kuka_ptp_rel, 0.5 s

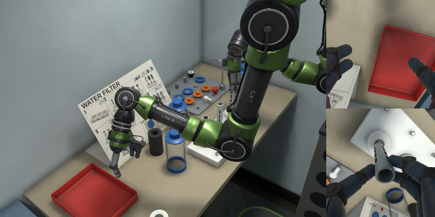R joints -19 -16 129 -31 -95 -123, 363 -170 984, -7 7 -100, -70 71 10, 13, tips 0 -13 144, 12 19 146, -12 15 146. L joints 20 2 109 -38 -100 -110, 432 410 970, 1 -4 -100, -16 99 -4, 79, tips 0 49 146, 12 -48 147, -12 -48 147. Torso joints 744. Base. Camera -190 897 1774, 53 -59 -60, -77 -63 -6

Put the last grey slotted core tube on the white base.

R: PTP_REL {A1 -0.53, A2 -0.43, A3 -0.82, A4 -0.45, A5 0.80, A6 0.89}
R: GRIP(0.3)
R: SET_thumb({thumb_x 0.0, thumb_y -0.9, thumb_z 0.6})
R: SET_index({index_x 0.0, index_y -1.1, index_z 0.0})
L: PTP_REL {A1 0.01, A2 -0.05, A3 0.08, A4 0.00, A5 -0.01, A6 -0.02}
L: GRIP(79.5)
